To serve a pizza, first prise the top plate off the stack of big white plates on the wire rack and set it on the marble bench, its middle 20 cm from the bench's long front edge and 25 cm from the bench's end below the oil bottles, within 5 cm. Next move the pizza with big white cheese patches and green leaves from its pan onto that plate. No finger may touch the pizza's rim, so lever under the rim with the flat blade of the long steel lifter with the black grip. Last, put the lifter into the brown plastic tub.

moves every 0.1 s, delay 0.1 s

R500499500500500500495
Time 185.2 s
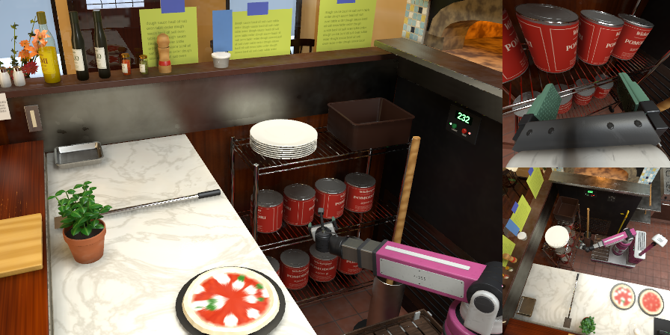C528 R583803699510519598594466497094e597789636

R500493499500500504500
R500482496500500510486
R499471494500501516500
R499462492500501521494
R499458492500501524500
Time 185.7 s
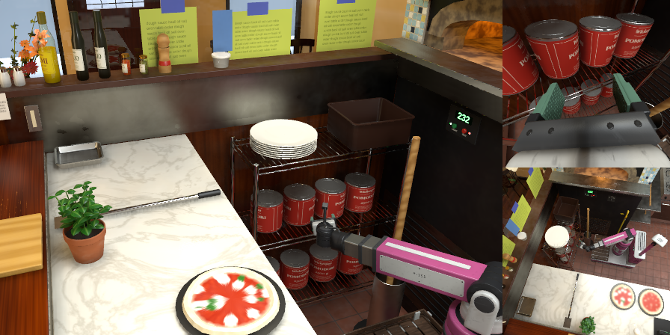C528 R583794697507521597598483496074e598783634

R499456492500502524496
R498456494499502524500
R499456497498502523500
R500456499498502523500
R500455501498503522500
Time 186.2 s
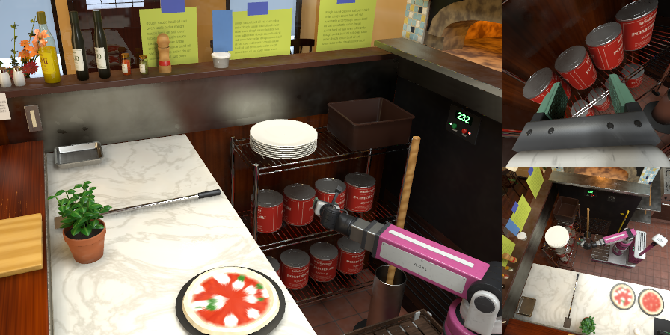C528 R582771694500526597596526493070e601762631

R500455502497503522500
R500455502497503522497
R500455502497503522500
R500455503497504522500
R500455503497504522500
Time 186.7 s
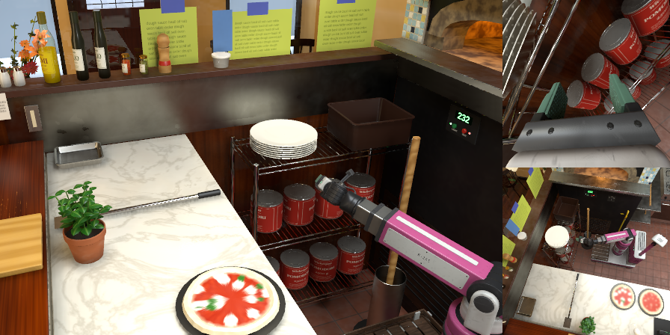C528 R582745694493532595574565484067e604735632

R500456503497503522500
R500456503496503522500
R500455503496503522500
R500455503497503522500
R500455502497503521500
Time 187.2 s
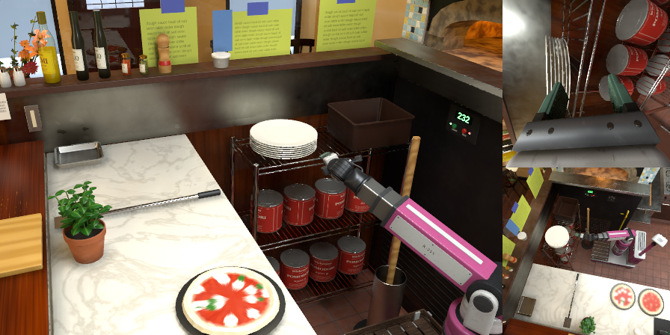C528 R582723695486535593545586475067e606718634

R499457503496504522500
R499460503495505524500
R499465504494506527500
R499470505492507529497
R499477506489508532500
